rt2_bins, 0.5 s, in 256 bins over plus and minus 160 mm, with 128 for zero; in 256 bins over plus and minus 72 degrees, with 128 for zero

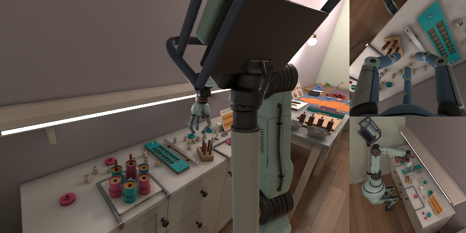R 373 -111 178, 1 1 -100, 94 35 1, 36, tips 0 -26 146, 23 13 146, -23 13 146. Base. Camera -148 510 573, 70 -61 -38, -64 -76 5

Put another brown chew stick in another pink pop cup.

0 122 93 100 128 128 129 189 128 128 128 128 128 128 128 128 128 128 128 128
